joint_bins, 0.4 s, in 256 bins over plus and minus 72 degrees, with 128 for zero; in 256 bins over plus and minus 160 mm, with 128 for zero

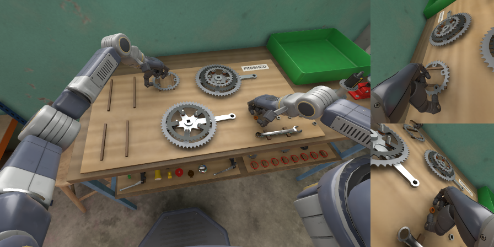R joints 88 82 -106 108 70 -40 12, 442 -337 5, 0 0 -100, 97 25 0, 14, tips 18 26 107, 17 67 108, 6 43 74, -10 40 66, -21 39 59. L joints 8 71 -57 41 72 -63 -34, 672 23 31, 0 0 -100, -57 82 0, 29, tips 16 -16 107, 16 -77 107, 6 -44 74, -9 -40 66, -21 -39 59. Torso joints 511. Base. Camera 104 -12 540, 55 -8 -83, -15 -99 0

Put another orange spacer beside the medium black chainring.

128 128 128 128 128 128 128 14 128 133 128 129 121 128 128 128 128 128 128 128 128 128 128 128 128 128 128 128 128 128 76 128 128 128 128 128 128 128 128 128 128 128 128 128 128 128 128 128 128 128
